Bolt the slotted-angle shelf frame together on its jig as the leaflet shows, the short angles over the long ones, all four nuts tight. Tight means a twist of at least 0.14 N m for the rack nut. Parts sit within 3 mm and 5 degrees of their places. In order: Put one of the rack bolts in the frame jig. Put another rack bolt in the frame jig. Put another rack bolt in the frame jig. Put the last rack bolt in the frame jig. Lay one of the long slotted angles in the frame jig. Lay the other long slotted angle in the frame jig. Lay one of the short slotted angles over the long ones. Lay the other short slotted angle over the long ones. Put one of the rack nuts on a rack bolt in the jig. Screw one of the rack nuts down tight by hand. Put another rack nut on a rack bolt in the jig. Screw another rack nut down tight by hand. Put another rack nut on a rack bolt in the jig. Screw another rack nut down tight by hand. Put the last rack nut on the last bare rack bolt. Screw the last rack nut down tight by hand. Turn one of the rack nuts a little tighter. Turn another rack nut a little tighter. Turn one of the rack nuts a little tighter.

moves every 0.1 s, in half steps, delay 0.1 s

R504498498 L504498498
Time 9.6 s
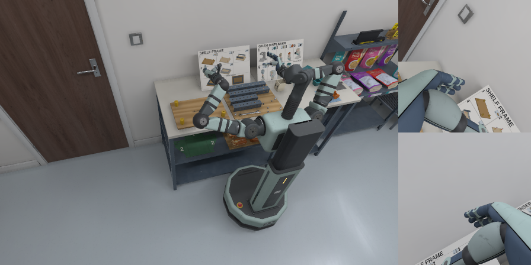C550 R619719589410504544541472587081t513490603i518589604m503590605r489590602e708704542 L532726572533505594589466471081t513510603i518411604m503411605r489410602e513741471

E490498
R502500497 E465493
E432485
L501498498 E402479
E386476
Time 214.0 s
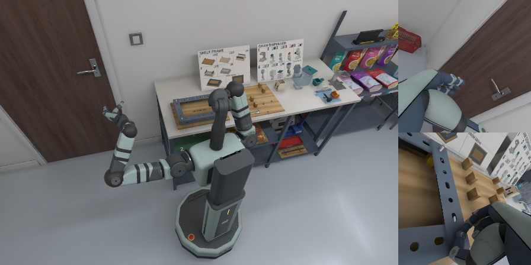C550 R557800547500600500558500582003t514527590i515548592m506537554r492535548e554697484 L397726481494505600594466507081t513510603i518411604m503411605r489410602e413748388

hold
Rm500501498r500501499
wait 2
Rt500502499i500498499m500499502r500499501
Rt500498500i500504500m500499503r500499502
Rt499497500i501505500m500499503r500499503
Rt496498500i504503500m500500503
Rt493500500i507500500r500500502
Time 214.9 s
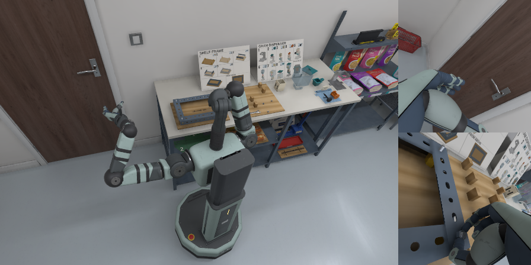C550 R557799547500600500558500582007t514525590i516552592m506537556r492534550e554697484 L397726481494505600594466507081t513510603i518411604m503411605r489410602e413748388

Rt491502500i508497500m500500502
Rt494503500i505496500r500500502
Rt498504499i501495499m500500501
Rt503507499i497493498m500500501
Rt505508498i495492497
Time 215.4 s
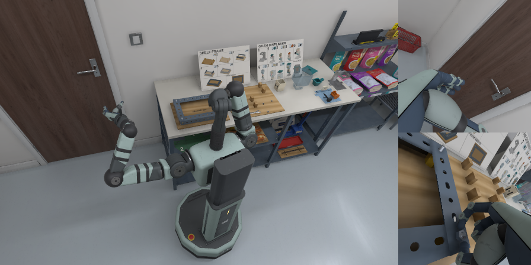C550 R557799547500600500558500582001t506529590i523547591m506537558r492534552e554697484 L397726481494505600594466507081t513510603i518411604m503411605r489410602e413748388

Rt506505499i496494498m500500501
hold
Rt506504498i497495497r500500501
Rt506504498
Rt506504498i496495497
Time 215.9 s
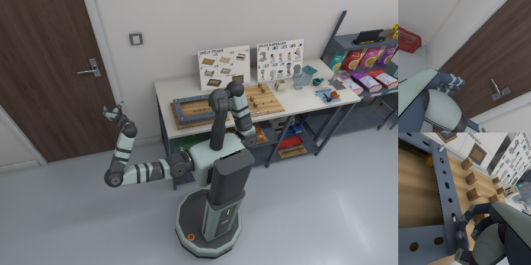C550 R557799547500600500558500582000t508529590i521546592m506537559r492534553e554697484 L397726481494505600594466507081t513510603i518411604m503411605r489410602e413748388

Rt506505498
Rt506505497i497495497m500500501
Rt505506497
hold
Rt502499500i499501500
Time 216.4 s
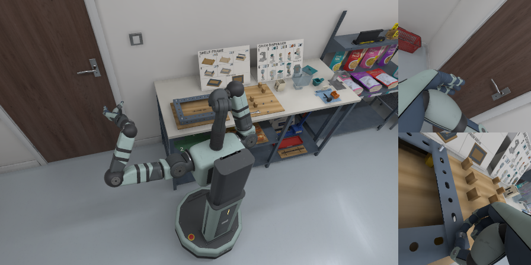C550 R557799547500600500558500582003t514527590i516548592m506537560r492534553e554697484 L397726481494505600594466507081t513510603i518411604m503411605r489410602e413748388

Rt502498499i499504499
Rt502497499i499505499
R502500500t498498499i501503499
Rt494499500i506501500
Rt490501500i508498500
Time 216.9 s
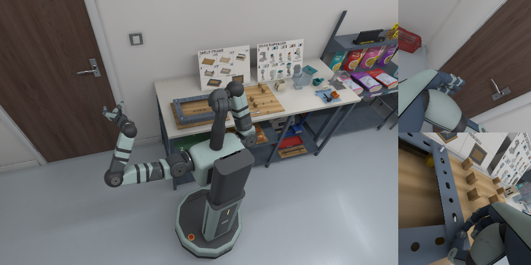C550 R557800548500600500557500582008t514524590i516552591m506537560r492534553e554697484 L397726481494505600594466507081t513510603i518411604m503411605r489410602e413748388

Rt491502500i508497500
Rt495504500i503495500
Rt501506500i498493499
Rt505508499i495491498
Rt507506499
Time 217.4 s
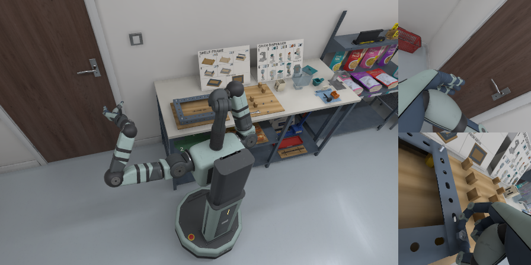C550 R557800548500600500558500582001t506529590i523547591m506537560r492534553e553697484 L397726481494505600594466507081t513510603i518411604m503411605r489410602e413748388

hold
Ri497495497
Rt506504498
Ri497495497
Rt506504498i496495497
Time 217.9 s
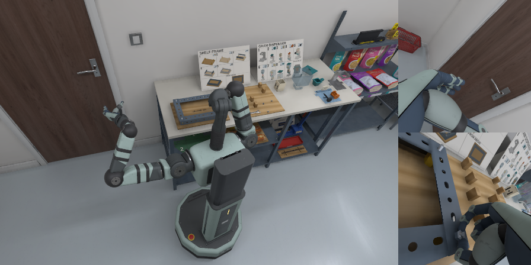C550 R557799547500600500558500582000t509529590i521546592m506537560r492534553e554697484 L397726481494505600594466507081t513510603i518411604m503411605r489410602e413748388

Rt506504498
Rt506505497i497495497
Rt506505497
Rt503499500i499501500
Rt503498500i500504500
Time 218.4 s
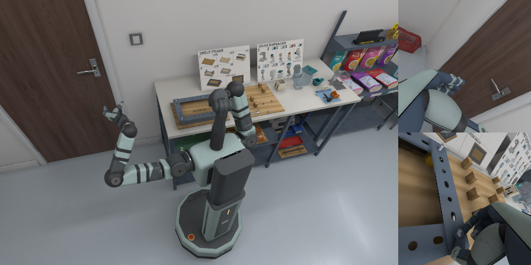C550 R557800547500600500558500582001t513528590i515547592m506537560r492534553e554697484 L397726481494505600594466507081t513510603i518411604m503411605r489410602e413748388

Rt502497500i499506500
Rt501497499i501504499
R502500500t496499499i504501499
Rt492501500i508498500
Rt490502500i508497500
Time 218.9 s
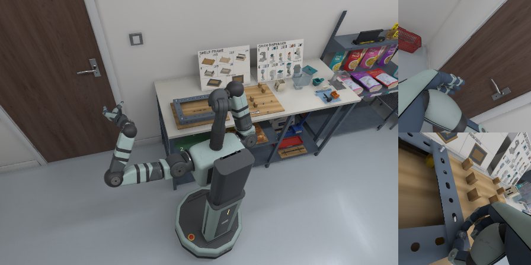C550 R557800548500600500557500582007t511524590i519552591m506537560r492534553e553697484 L397726481494505600594466507081t513510603i518411604m503411605r489410602e413748388

Rt493503500i505496500
Rt498505499i500494499
Rt504507499i497492498
Rt506508498i495492497
Rt506505499
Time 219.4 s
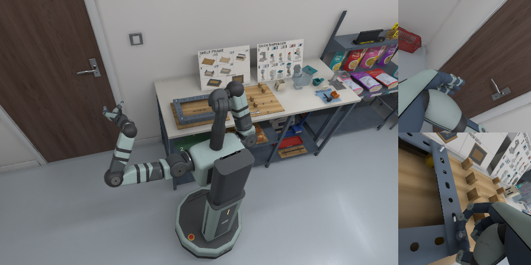C550 R557800548500600500558500582000t507530590i523545591m506537560r492534553e553697484 L397726481494505600594466507081t513510603i518411604m503411605r489410602e413748388

Ri496495498
Rt506504498i497495497
Ri497496497
Rt506504498
Rt506505497i497495497
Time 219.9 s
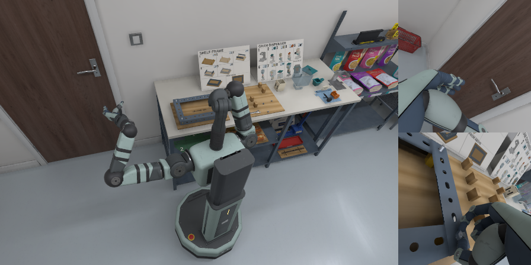C550 R557800548500600500558500582000t509529590i520547592m506537560r492534553e554697484 L397726481494505600594466507081t513510603i518411604m503411605r489410602e413748388

Rt506505497i497495497
Rt506505497
Rt505506497
Rt502499500i499502500
Rt501498500i499505500
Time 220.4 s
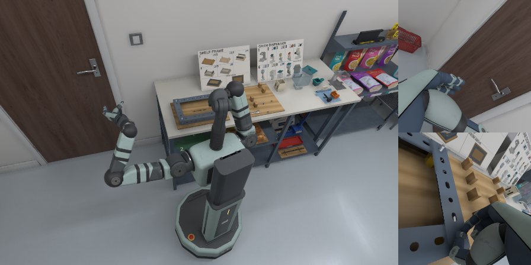C550 R557800548500600500558500582003t515527590i515548592m506537560r492534553e554697484 L397726481494505600594466507081t513510603i518411604m503411605r489410602e413748388

Rt500497500i500505500
Rt497498499i503503499
Rt493500500i507500500
Rt490502500i509497500
Rt492503500i506496500
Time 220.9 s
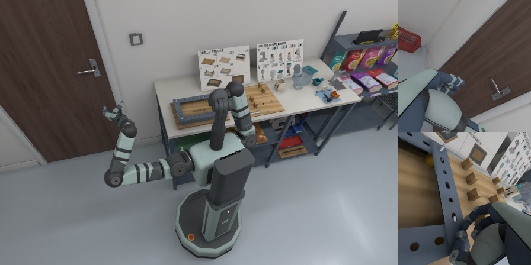C550 R557800548500600500558500582007t509525590i521552592m506537560r492534553e553697484 L397726481494505600594466507081t513510603i518411604m503411605r489410602e413748388

Rt497504499i502495499
Rt502506499i497493498
Rt505508498i495492497
Rt506506499
R502500498i497495498
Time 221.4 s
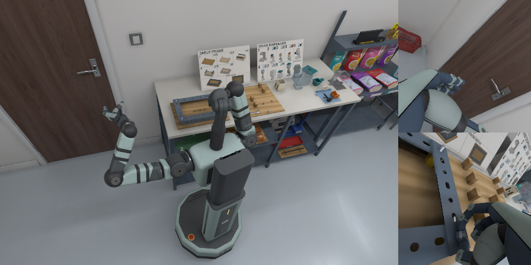C550 R557800548500600500557500582000t507530590i522546591m506537560r492534553e553697484 L397726481494505600594466507081t513510603i518411604m503411605r489410602e413748388

hold
Rt506504498i497495497
Ri496495497
Rt506504498
Rt506505497i497495497
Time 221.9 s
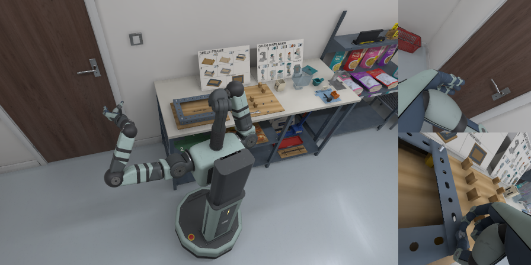C550 R557800548500600500558500582002t511528591i518547592m506537560r492534553e554697484 L397726481494505600594466507081t513510603i518411604m503411605r489410602e413748388

Rt506505497
Rt505506497
Rt502499500i499501500
Rt501498500i499504500
Rt501497499i499505499
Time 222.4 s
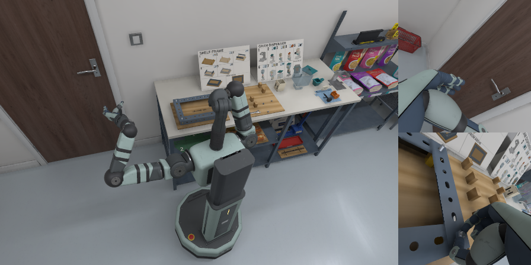C550 R557800547500600500558500582004t515526591i515549592m506537560r492534553e554697484 L397726481494505600594466507081t513510603i518411604m503411605r489410602e413748388

Rt499498499i501503499
Rt495499500i505501500
Rt491501500i508498500
Rt490502500i508497500
Rt494503500i504495500
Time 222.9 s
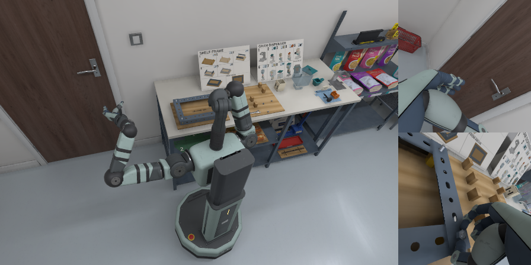C550 R557800547500600500557500582007t509525590i521552592m506537560r492534553e553697484 L397726481494505600594466507081t513510603i518411604m503411605r489410602e413748388

Rt500505499i500494499
Rt505508499i496492498
Rt506508498i496492497
Rt505505499i496494498
Rt506504498
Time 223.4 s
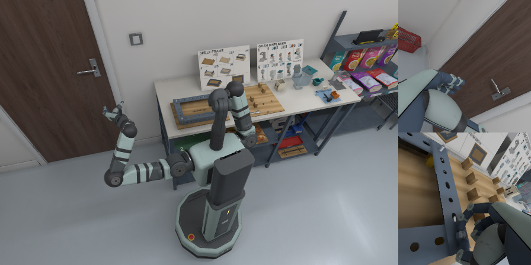C550 R557800548500600500558500582000t507530590i523546592m506537560r492534553e553697484 L397726481494505600594466507081t513510603i518411604m503411605r489410602e413748388

Ri496495497
Rt506504498i496495497
Rt506505497
Rt506505497i496495496
Rt506506497
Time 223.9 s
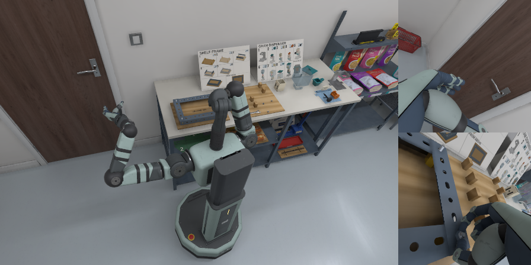C550 R557800548500600500558500582002t511527591i519547592m506537560r492534553e554697484 L397726481494505600594466507081t513510603i518411604m503411605r489410602e413748388

Ri498495497
Rt504506497
Rt502499500i500502500
Rt501497500i499505500
Rt500497500i500505500
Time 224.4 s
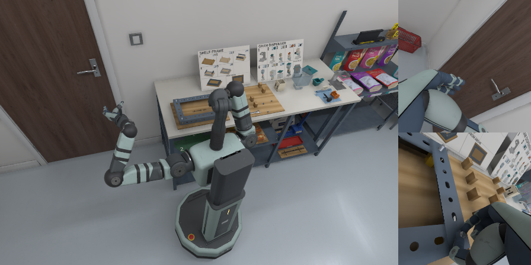C550 R557800547500600500557500582005t515526590i515550592m506537560r492534553e553697484 L397726481494505600594466507081t513510603i518411604m503411605r489410602e413748388

Rt496499500i503502500
Rt492500500i507499500
Rt490502500i509497500
Rt493503500i506496500
Rt498505499i501495499
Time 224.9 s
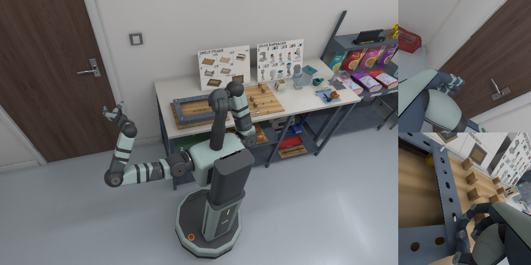C550 R557800547500600500557500582006t507525590i523551592m506537560r492534553e553697484 L397726481494505600594466507081t513510603i518411604m503411605r489410602e413748388

Rt503507499i497493498
Rt505508498i495492497
Rt506505499
hold
Rt506504498
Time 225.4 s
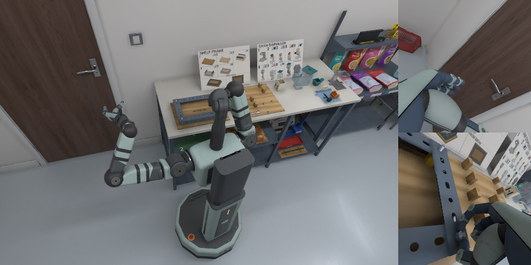C550 R557800547500600500558500582000t507530590i521547592m506537560r492534553e554697484 L397726481494505600594466507081t513510603i518411604m503411605r489410602e413748388

Rt506504498i497495497
Rt506504498i496495497
Rt507504498
Ri497495497
Rt506505497
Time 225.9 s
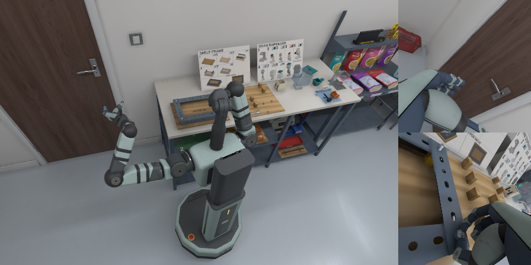C550 R557800547500600500558500582001t511528591i517547592m506537560r492534553e554697484 L397726481494505600594466507081t513510603i518411604m503411605r489410602e413748388

Rt505505497
Rt503498500i499502500
Rt502497500i499505500
Rt502496500i499505500
Rt499498500i502503500
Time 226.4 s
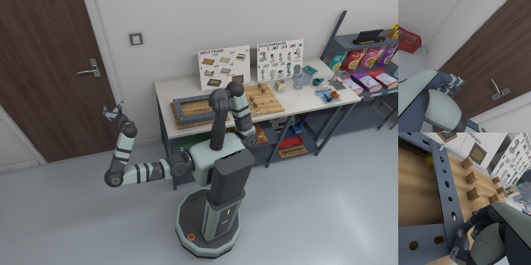C550 R557800547500600500557500582006t515525590i515551592m506537560r492534553e553697484 L397726481494505600594466507081t513510603i518411604m503411605r489410602e413748388

Rt494500500i506500500
Rt491501500i509498500
R504500499t491502500i508497500
Rt496504499i503496499
Rt501506499i498493498
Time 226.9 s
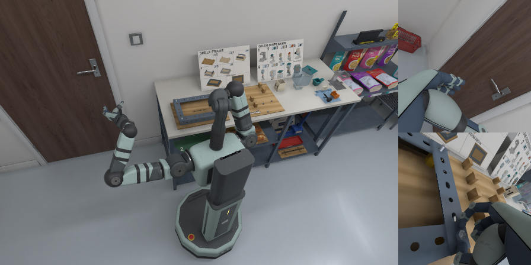C550 R557800548500600500557500582004t505526590i524549592m506537560r492534553e553697484 L397726481494505600594466507081t513510603i518411604m503411605r489410602e413748388

Rt505508498i495492497
Rt506506499i496493498
hold
Ri497495498
Rt505504498i496496497
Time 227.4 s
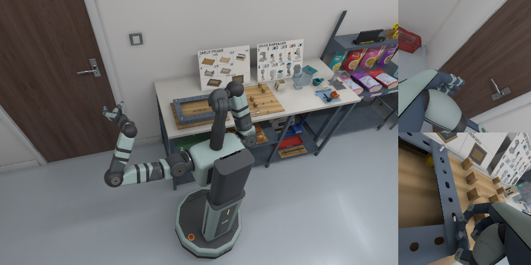C550 R557800548500600500558500582000t508530590i522546592m506537560r492534553e553697484 L397726481494505600594466507081t513510603i518411604m503411605r489410602e413748388

Rt506504498
Rt506504497
Rt506505497i497495497
Rt506505497
hold
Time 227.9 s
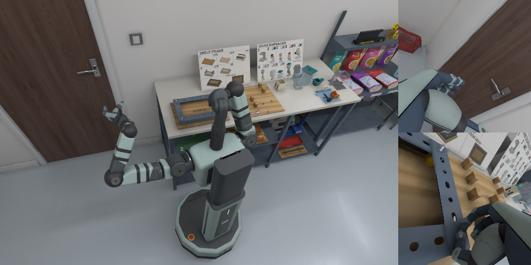C550 R557800548500600500557500582002t513527590i516548592m506537560r492534553e554697484 L397726481494505600594466507081t513510603i518411604m503411605r489410602e413748388

Rt502500500i499500500
Rt501499500i499503500
Rt501497499i499505499
Rt500498499i501504499
Rt495499500i504502500
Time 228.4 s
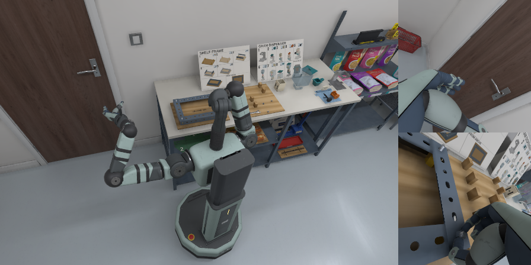C550 R557800547500600500557500582007t515525590i515551592m506537560r492534553e553697484 L397726481494505600594466507081t513510603i518411604m503411605r489410602e413748388

Rt492501500i508499500
Rt490502500i508497500
Rt494503500i505496500
Rt499505499i500494499
Rt504507499i497492498
